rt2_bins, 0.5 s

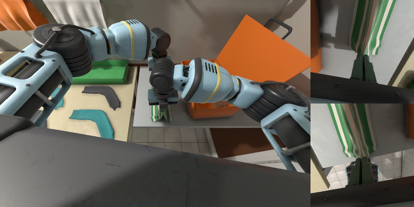R 421 15 887, 1 -7 -100, 18 -98 7, 2. L 619 54 888, 2 -6 -100, -17 98 -6, 2. Base. Head 9 57. Camera 179 12 1307, 53 9 -84, 16 -99 0

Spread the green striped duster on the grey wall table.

0 131 116 155 122 127 128 255 130 115 154 120 127 128 255 128 128 128 128 128
